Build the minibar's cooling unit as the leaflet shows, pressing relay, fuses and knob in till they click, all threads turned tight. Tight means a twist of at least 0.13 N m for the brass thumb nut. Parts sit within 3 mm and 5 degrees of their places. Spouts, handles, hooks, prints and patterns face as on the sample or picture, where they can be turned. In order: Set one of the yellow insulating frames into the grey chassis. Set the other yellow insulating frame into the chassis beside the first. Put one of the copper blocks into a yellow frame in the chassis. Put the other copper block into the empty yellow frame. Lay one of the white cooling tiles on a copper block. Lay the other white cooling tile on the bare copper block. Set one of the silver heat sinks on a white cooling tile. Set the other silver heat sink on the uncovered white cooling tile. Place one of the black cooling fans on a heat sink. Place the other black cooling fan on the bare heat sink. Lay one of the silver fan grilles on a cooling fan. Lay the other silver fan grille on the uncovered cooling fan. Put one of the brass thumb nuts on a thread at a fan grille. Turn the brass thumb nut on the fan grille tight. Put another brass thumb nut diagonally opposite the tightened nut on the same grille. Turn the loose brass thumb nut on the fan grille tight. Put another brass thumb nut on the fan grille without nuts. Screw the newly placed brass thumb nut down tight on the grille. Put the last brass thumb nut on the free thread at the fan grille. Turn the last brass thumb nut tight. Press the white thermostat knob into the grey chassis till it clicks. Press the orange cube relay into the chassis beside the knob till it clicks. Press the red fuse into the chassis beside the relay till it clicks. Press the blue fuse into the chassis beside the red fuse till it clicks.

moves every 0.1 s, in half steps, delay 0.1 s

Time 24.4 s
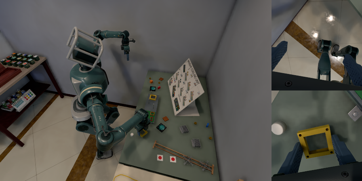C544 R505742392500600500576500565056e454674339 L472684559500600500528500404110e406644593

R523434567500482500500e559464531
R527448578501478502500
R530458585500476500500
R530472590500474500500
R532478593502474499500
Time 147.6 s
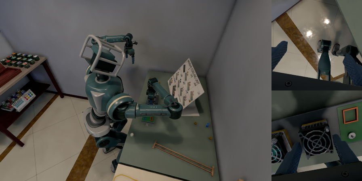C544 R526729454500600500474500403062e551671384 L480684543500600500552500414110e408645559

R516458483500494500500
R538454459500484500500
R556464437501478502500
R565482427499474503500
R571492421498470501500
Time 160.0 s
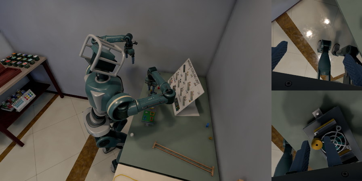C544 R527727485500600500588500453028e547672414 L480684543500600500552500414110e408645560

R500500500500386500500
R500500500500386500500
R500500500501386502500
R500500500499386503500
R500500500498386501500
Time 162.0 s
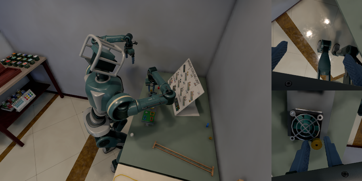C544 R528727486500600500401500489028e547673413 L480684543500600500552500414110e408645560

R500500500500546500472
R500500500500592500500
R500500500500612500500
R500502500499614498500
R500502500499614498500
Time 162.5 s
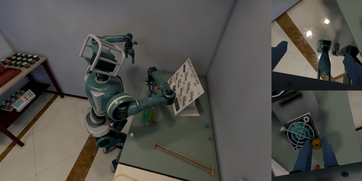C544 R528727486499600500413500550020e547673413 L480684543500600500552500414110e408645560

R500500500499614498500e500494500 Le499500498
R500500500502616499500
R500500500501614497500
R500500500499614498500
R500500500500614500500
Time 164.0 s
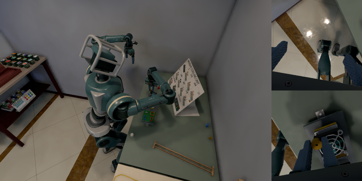C544 R528727485499600500587501451020e547672413 L480684543500600500552500414110e408645559

R500500500499614498500 Le501506502
R500500500499616498500
R500500500499616498500
R500500500499614498500
R500500500499614498500e498490505
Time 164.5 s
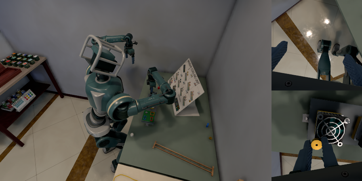C544 R528727486499600500502500400020e547672413 L480684543500600500552500414110e408645560

R500500500499614498500
R500500500499614498500
R500500500499600498510
R500500500500522500508
R500500500500438500500
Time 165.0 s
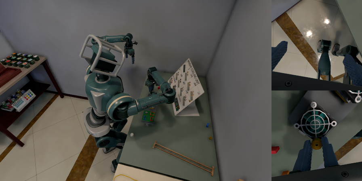C544 R527727486500600500421500439025e547671413 L480684543500600500552500414110e408645560

R500500500498394501500
R500502500498386501500
R500502500500386500500
R500500500500386500500
R500498500500384500500
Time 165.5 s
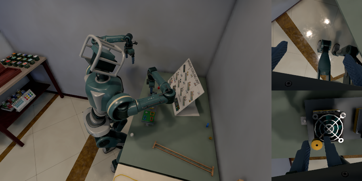C544 R527728486500600500503500400028e547671414 L480684543500600500552500414110e408645560

R500500500501386502500
R500500500501386502500
R500500500500386500500
R500500500500386500500
R500500500500384500500
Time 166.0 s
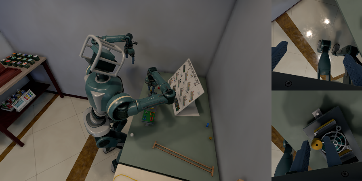C544 R527727485500600500588500453028e547672413 L480684543500600500552500414110e408645560

R500500500500384500500
R500500500498386501500
R500500500498386501500
R500500500501386502500
R500500500501386502500
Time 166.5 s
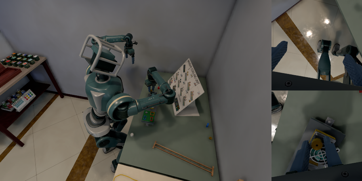C544 R527727486500600500585500552028e547673414 L480684543500600500552500414110e408645560

R500500500500386500500
R500500500500386500500
R500500500498386501500
R500500500498386501500
R500500500500386500500
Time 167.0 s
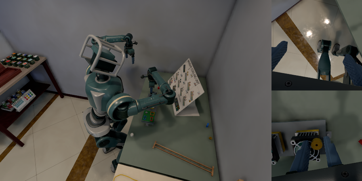C544 R528727486500600500498500600028e547673413 L480684543500600500552500414110e408645560

R500500500501384502500
R500500500498386501500
R500500500498386501500
R500500500500386500500
R500500500501386502500
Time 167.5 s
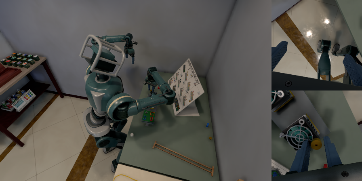C544 R527727486500600499412500548028e547673414 L480684543500600500552500414110e408645560

R500500500501394502500
R500500500500432500500
R500500500500472500500
hold
hold
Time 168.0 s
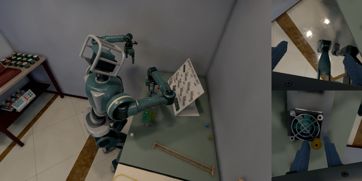C544 R528727486500600500401500488028e547674413 L480684543500600500552500414110e408645560

R500500500499548498472
R500500500499594498500
R500500500500614500500
R500500500500614500500
R500500500502614499500e500494500 Le499500498
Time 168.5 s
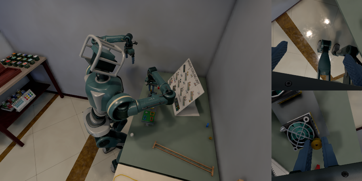C544 R528727486500600500413500550020e547674414 L480684543500600500552500414110e408645560

R500500500502616499500
R500500500500614500500
R500500500500614500500
R500500500500614500500
R500500500499616498500
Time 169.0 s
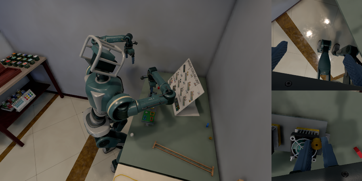C544 R528727485500600500499500600019e547673413 L480684543500600500552500414110e408645559

R500500500499616498500
R500500500499616498500
R500500500500614500500
R500500500499614498500e499492503
R500500500499614498500
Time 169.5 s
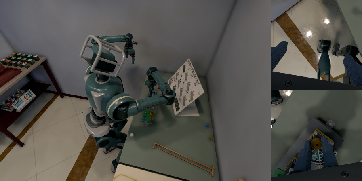C544 R528727485499600500586501551019e547673413 L480684543500600500552500414110e408645559

R500500500501616497500
R500500500501616497500
R500500500501614497500
R500500500499614498500
R500500500499614498500
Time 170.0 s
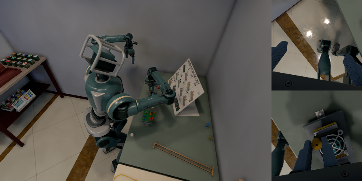C544 R528727485499600500587500451019e547672413 L480684543500600500552500414110e408645559

R500500500499616498500e498492501 Le499500498
R500500500499616498500
R500500500499614498500
R500500500499614498500
R500500500499614498500
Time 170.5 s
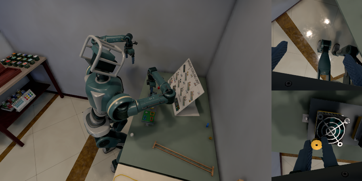C544 R527727486499600500502500400019e547672413 L480684543500600500552500414110e408645559

R500500500499616498500
R500500500499616498500
R500500500500600500510
R500500500500522500509
R500500500500438500500
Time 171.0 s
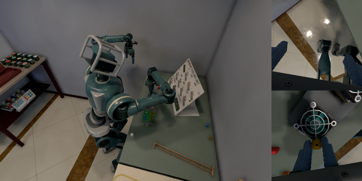C544 R528727486500600500420500439025e547671413 L480684543500600500552500414110e408645559

R500500500500394500500
R500500500500386500500
R500500500500386500500
R500500500498386501500
R500500500498386501500
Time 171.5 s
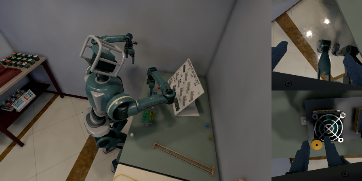C544 R527727485500600500503500400028e547672413 L480684543500600500552500414110e408645559

R500500500500386500500
R500500500501384502500
R500500500501386502500
R500500500500386500500
R500500500500386500500
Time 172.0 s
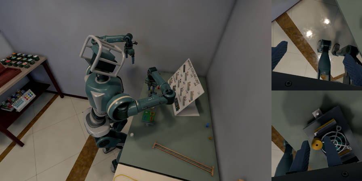C544 R527728486500600500588500452028e547673413 L480684543500600500552500414110e408645559

R500500500500386500500
R500500500500386500500
R500500500498384501500
R500500500498384501500
R500500500501386502500
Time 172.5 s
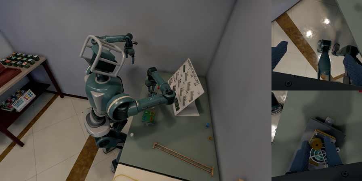C544 R527727486500600499586500552028e547673414 L480684543500600500552500414110e408645559

R500500500501386502500
R500500500498386501500
R500502500498384501500
R500502500500386500500
R500500500501386502500
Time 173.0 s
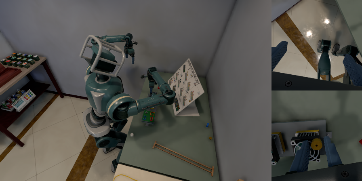C544 R528728486500600500498500600028e547674414 L480684543500600500552500414110e408645559

R500498500501386502500
R500500500498386501500
R500500500500386500500
R500500500500384500500
R500500500500386500500
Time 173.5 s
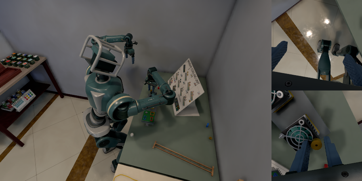C544 R528727485500600500413500549028e547674413 L480684543500600500552500414110e408645559

R500500500500394500500
R500500500500432500500
R500500500500474500500
hold
hold
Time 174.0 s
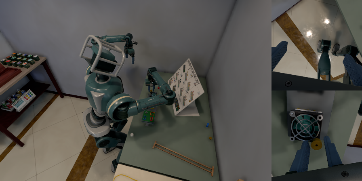C544 R528728485500600500401500489028e547674413 L480684543500600500552500414110e408645559

R500500500500546500472e498490501
R500500500500592500500
R500500500500612500500
R500500500500614500500
R500500500500614500500
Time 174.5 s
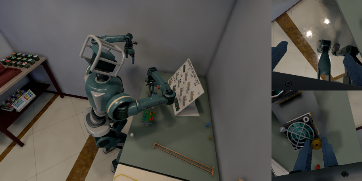C544 R528727486500600500414500550020e547673413 L480684543500600500552500414110e408645559

R500500500500614500500
R500500500500614500500
R500500500499616498500
R500500500499616498500
R500500500499614498500
